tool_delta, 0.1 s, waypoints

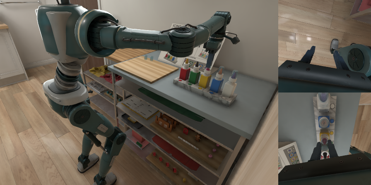R 359 293 751, 0 100 -1, -56 -1 -83, 22. L -450 847 1082, -1 100 -1, 71 0 -71, 61. Base. Camera 1309, 1 53 85, 100 -1 0

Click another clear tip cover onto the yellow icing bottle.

R500500503500500499491 L500500500501501499500 B501501500
